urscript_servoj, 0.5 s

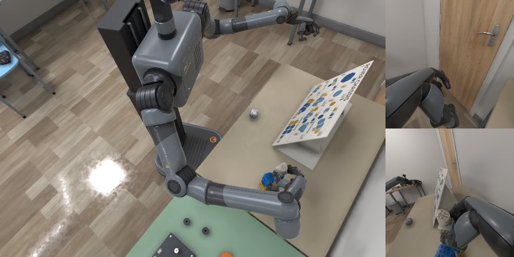R joints 23 42 1 85 101 -92 -8, 538 -250 147, -48 60 -64, 77 63 2, 29, tips 18 22 123, 25 68 125, 6 67 124, -14 43 56. L joints -5 40 18 101 46 -51 50, 569 521 119, 48 -47 -74, -71 -70 -1, 22, tips 17 -20 107, 26 -73 109, 6 -44 75, -13 -40 66. Torso joints 610. Base. Camera 404 -598 1003, -25 44 -86, 94 32 -11
servoj([0.3973, 0.7335, 0.0103, 1.4788, 1.7623, -1.6057, -0.1375]) # right
rq_move(178) # right
set_thumb([0.018, 0.022, 0.123]) # right
set_index([0.025, 0.068, 0.125]) # right
set_middle([0.006, 0.067, 0.124]) # right
set_ring([-0.014, 0.043, 0.056]) # right
servoj([-0.0859, 0.7020, 0.3213, 1.7574, 0.8082, -0.8965, 0.8655]) # left
rq_move(197) # left
set_thumb([0.017, -0.020, 0.107]) # left
set_index([0.026, -0.073, 0.109]) # left
set_middle([0.006, -0.044, 0.075]) # left
set_ring([-0.013, -0.040, 0.066]) # left
set_torso([0.610])
set_base([0.000, 0.000, 0.0000])

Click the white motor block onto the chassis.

servoj([0.4042, 0.7452, 0.0206, 1.5012, 1.7740, -1.6158, -0.1037]) # right
rq_move(217) # right
set_thumb([0.021, 0.056, 0.111]) # right
set_index([0.023, 0.049, 0.118]) # right
set_middle([0.006, 0.052, 0.118]) # right
set_ring([-0.013, 0.043, 0.056]) # right
rq_move(196) # left
set_thumb([0.017, -0.020, 0.108]) # left
set_middle([0.006, -0.044, 0.074]) # left
set_base([0.000, 0.000, -0.0001])
